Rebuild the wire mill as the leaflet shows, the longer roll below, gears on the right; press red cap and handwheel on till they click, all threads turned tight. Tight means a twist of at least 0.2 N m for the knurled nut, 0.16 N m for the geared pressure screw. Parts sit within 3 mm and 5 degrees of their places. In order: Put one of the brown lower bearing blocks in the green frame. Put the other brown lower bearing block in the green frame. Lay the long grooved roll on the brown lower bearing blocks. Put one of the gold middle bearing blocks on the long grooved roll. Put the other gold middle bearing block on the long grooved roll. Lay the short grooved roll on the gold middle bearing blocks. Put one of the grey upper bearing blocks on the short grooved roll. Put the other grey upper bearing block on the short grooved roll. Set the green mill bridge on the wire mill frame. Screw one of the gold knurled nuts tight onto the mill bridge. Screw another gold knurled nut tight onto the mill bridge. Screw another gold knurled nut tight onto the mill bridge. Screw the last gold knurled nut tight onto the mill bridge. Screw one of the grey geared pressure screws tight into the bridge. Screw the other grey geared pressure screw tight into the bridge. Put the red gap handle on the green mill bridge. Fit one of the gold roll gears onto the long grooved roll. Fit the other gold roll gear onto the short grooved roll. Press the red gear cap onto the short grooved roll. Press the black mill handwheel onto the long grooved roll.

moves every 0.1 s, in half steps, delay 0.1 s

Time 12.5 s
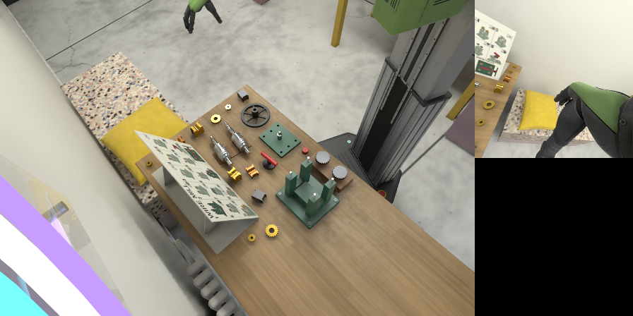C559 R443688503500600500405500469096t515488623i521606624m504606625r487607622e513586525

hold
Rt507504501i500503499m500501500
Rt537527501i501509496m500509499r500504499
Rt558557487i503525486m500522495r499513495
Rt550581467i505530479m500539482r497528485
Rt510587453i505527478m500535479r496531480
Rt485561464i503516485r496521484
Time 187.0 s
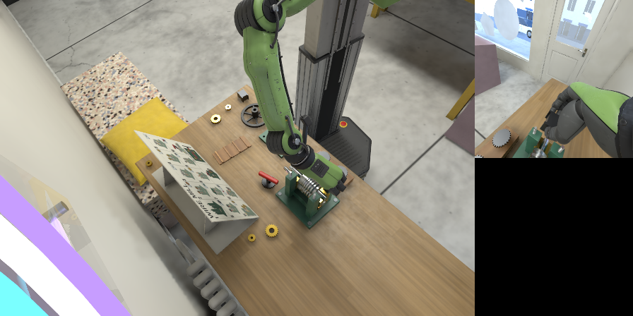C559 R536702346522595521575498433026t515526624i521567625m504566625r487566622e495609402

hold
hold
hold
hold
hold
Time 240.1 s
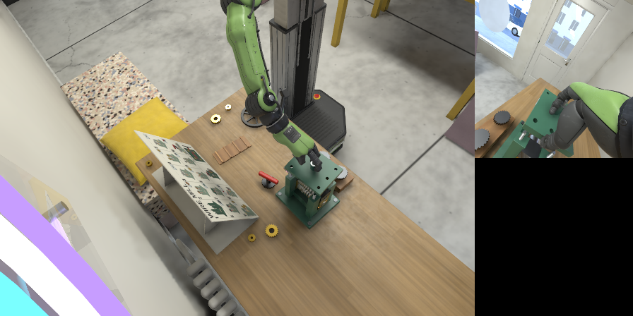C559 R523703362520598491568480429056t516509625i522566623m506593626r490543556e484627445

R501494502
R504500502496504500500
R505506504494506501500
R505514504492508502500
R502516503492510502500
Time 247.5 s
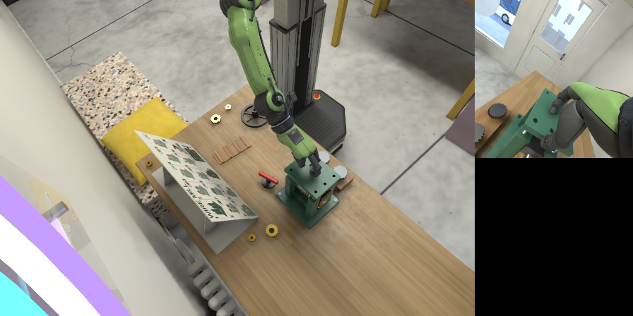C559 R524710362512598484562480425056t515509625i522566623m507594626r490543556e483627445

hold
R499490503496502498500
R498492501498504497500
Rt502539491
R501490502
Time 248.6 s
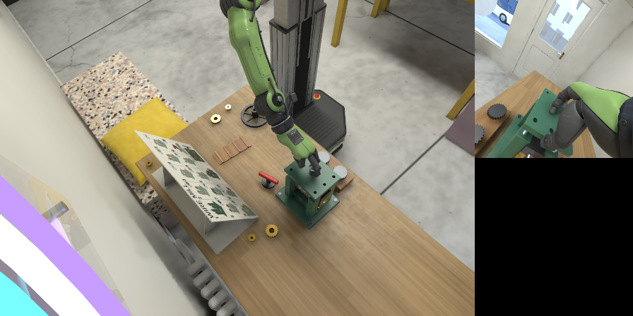C559 R523710362512598484561480423056t516509625i522566623m507594626r490543556e483628445

R502490503494496501500
hold
hold
hold
hold
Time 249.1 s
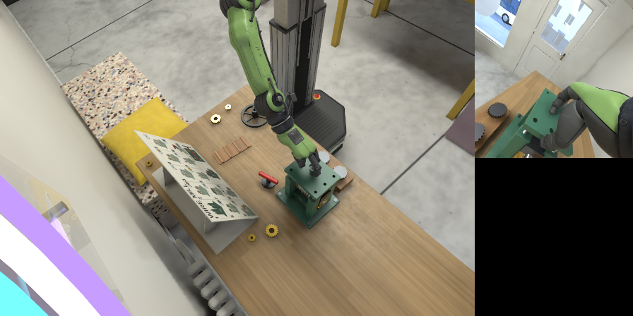C559 R523711362511598483563480425056t516509625i522566623m507594626r490543556e483628445

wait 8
R501490502
R501494502e506506499
R501496502t500540491i500501500e506510499
R504498502e504512500
R503496501e502510499
R501496502e504512500
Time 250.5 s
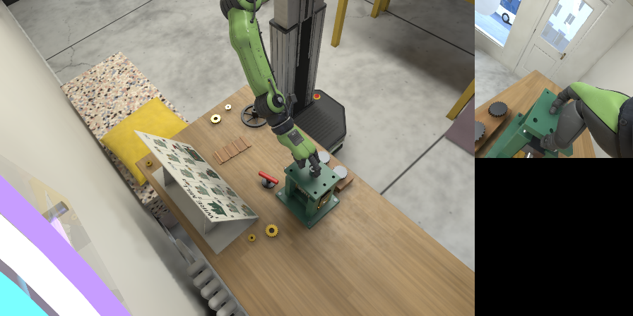C559 R523712362511598483563480425056t516509625i522566623m507593626r490543556e483629445

R501496502e503510501
R501496502e503508501
Re502506499
hold
hold
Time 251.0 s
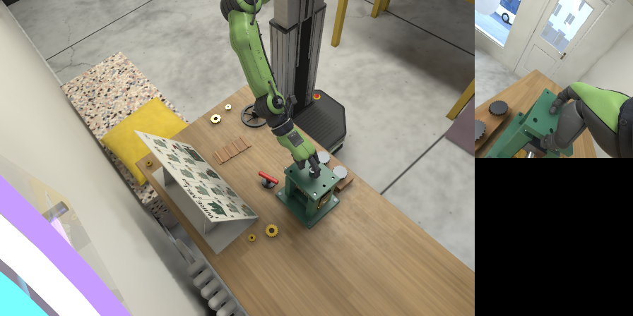C559 R523713362511598483563480425056t516509625i523566623m507593626r490543556e483630445

R504490502e504504500
Re503502498
hold
hold
hold
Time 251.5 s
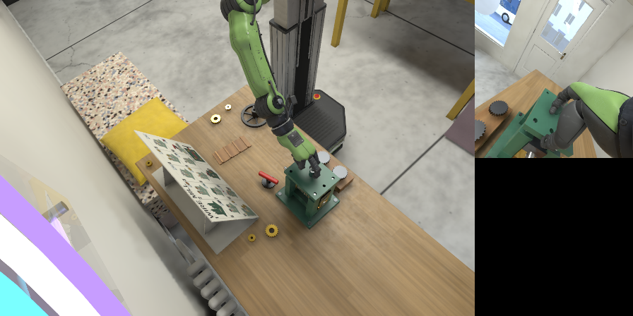C559 R523713362511598483563480425056t516509625i523566623m507593626r490543556e483630445

hold
R501490502
R501492502e504506500
R503496501e503508498
R503498501e503510498
R501498502e503512501
R501498502e503512501
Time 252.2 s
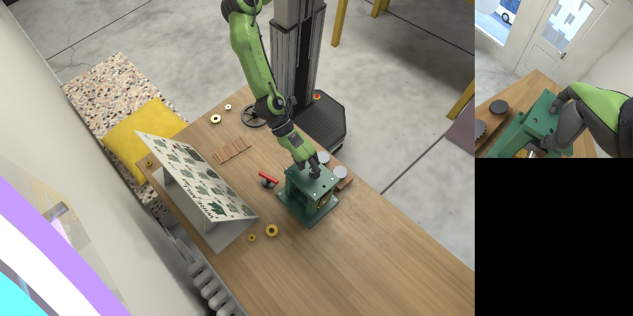C559 R523714362511598483563480425056t516509625i523567623m507593626r490543556e483631445

R504498502e503512501
R504500502e502512499
R501500502e504514500
R501498502e503512501
R501498502e503512501
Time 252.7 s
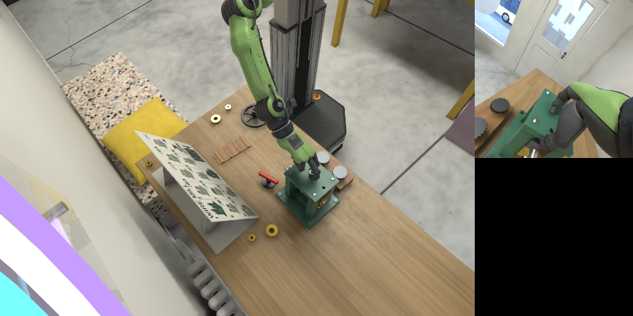C559 R523717362511598483563480425056t516509625i523567623m507593626r490543556e483634445

R502498503e504512500
R503496501e502510499
R503494501e502508499
Re502506499
hold
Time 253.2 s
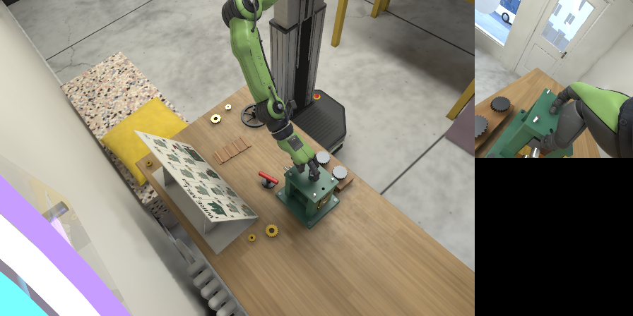C559 R523719362511598483563480425056t516509625i523567623m507593626r490543556e483636445

hold
R503496501500498500500t499523497m499481496
R501492502501498497500t500502500m500498500
R501490502500498496500t500499500i500502500m500501500
R501490502t500498500i500503500m501503500
Rt500498499i500504500m501504500
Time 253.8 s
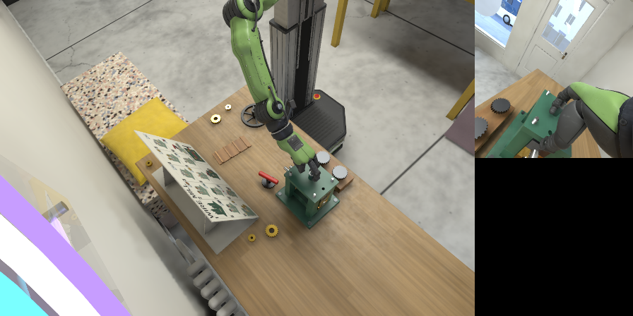C559 R524717362513598484563480425060t516506625i523568623m506594626r490543556e484636445

R499500503t500493499i500512501m500508500r500499502
Rt500489499i501523502m500510499r500498505
Rt500493500i501524501r500497507
Ri501520500m500502500r500498506
Rt500501501i500507500m500497500r500499505
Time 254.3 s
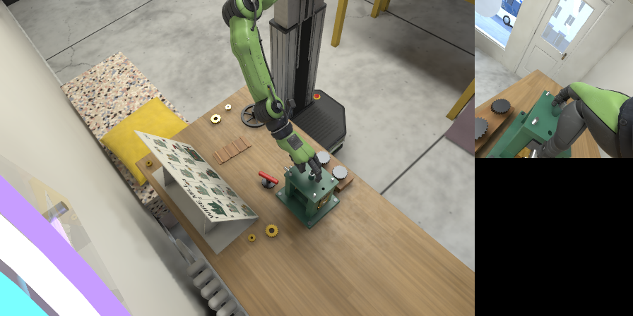C559 R524717362513598484563479425088t516496624i524593625m507606625r490541562e483636445

Ri500500501m500495500
Ri500497500m500494499
Ri500498500m500494500
R500502500m500495500
hold
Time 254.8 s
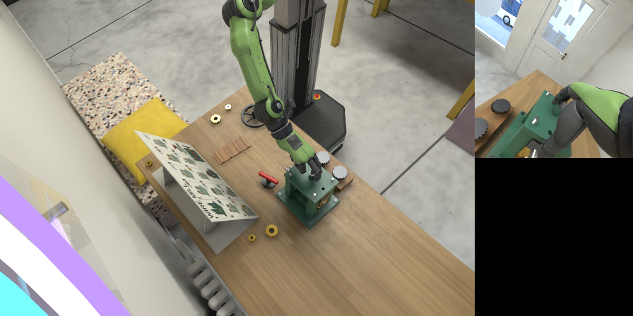C559 R523717362513598484563480425084t515497625i524595625m507598625r490540566e483636445

R500500500
hold
hold
R500488500502496496500m500499500
R500474500505492493500
R499456498508488491500m499498500
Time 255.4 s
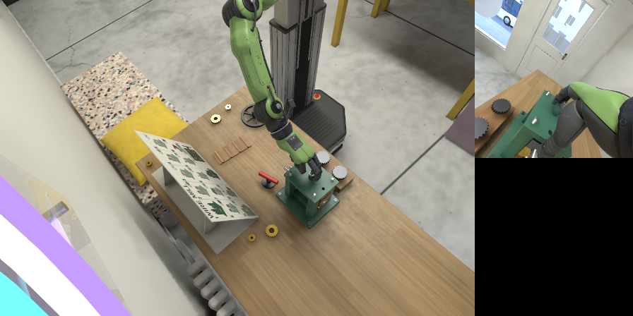C559 R523717362514598485564480426084t515497625i524596625m507596625r490540566e483636445

R499442498512486489500
R497446499510488490500m500499500
R498460501506492494500m500501500
R500480500503496498500
hold
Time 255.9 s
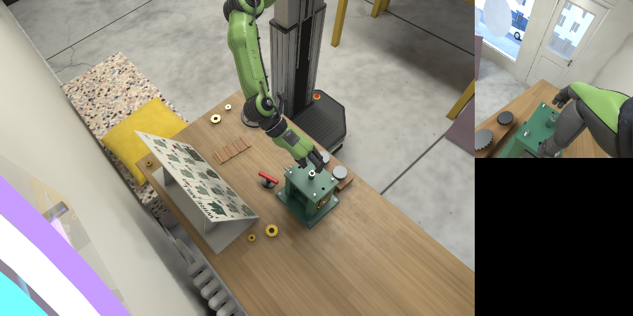C559 R523705362523597494569479431083t515497625i524596625m506595625r490540566e485633445

hold
hold
B500500494
B500500483
B500500470
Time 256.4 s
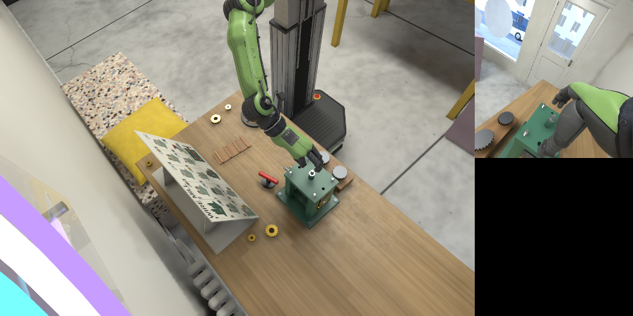C559 R521704362523597495569480430083t515497625i524596625m506596625r490540566e484633445

R497498502 B500500458
R494498501 B500500448
B500500439
B500500432
R499500503 B501500427
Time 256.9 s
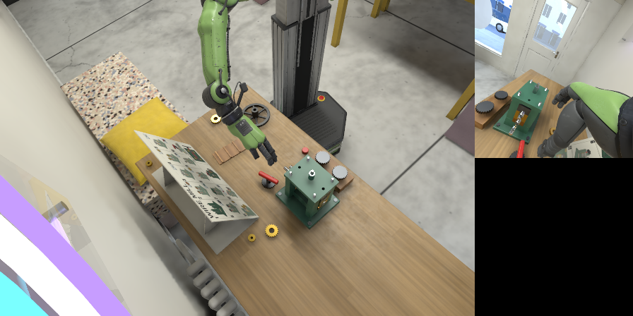C559 R487704372522597491555480419083t515497625i524596625m506596625r490540566e468633458

B501500424
B501500422
B501500422
B501500425
B501500429
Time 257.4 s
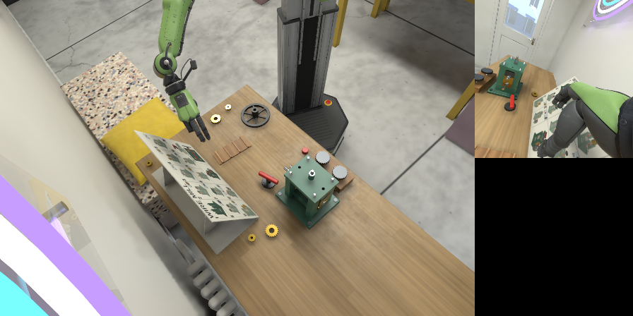C559 R434704403518597484528480406083t515497625i524596625m506596625r490540566e441633493

B501500436
B500500444
B500500455
R503498498 B501500466
B501500477
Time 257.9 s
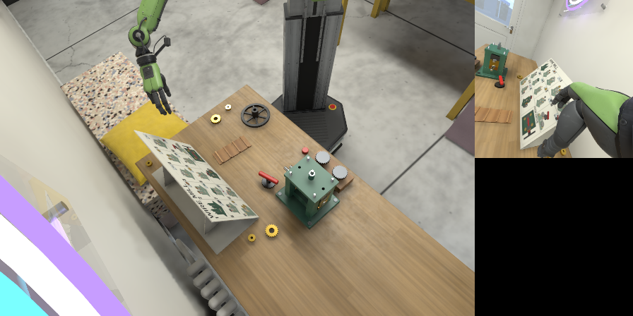C559 R408704429515597481509479403083t515497625i524596625m506596625r490540566e432633516

R504500495 B501500489
R503500498
hold
hold
hold
